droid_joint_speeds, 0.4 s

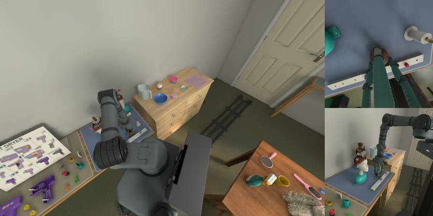R joints -23 72 80 96 0 5 -47, 430 -196 25, 0 0 -100, -8 -100 0, 55. Torso joints 915. Base. Camera -31 100 982, 24 -56 -79, -92 -39 0

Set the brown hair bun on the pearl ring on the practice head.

[-0.06, 0.03, -0.26, 0.19, -0.03, 0.08, 0.10, 0.65, 0.000, 0.000, 0.000, 0.000]
